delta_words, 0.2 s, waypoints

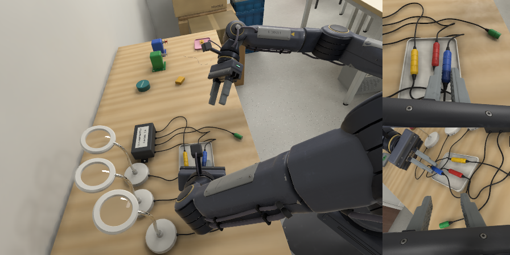R 15 456 511, -34 54 -77, -60 51 62, 42. L -42 527 327, 1 61 79, 100 6 -6, 12. Camera 576, -11 74 66, 99 15 0

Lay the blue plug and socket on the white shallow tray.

R right 0 L left 1 down 6 near 1 tipnear 1 ccw 2 tipright 3 close 12
